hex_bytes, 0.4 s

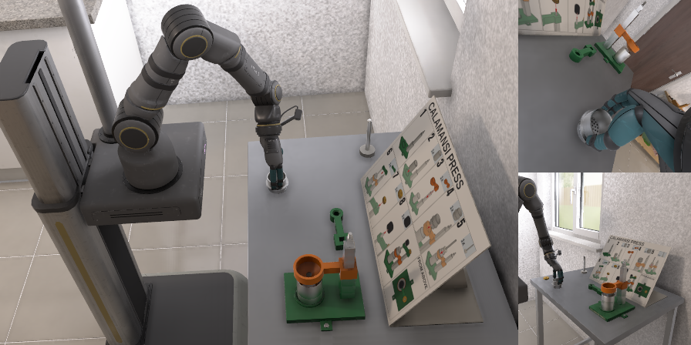R -32 1040 1001, 0 100 0, 1 0 -100, 43, tips 13 11 104, 18 67 105, 3 67 105. Base. Camera 1896, -5 71 70, 100 8 0

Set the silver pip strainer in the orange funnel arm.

859A0B5FD800800800A738008177FE8027E47FC7FE7E37F4800800800
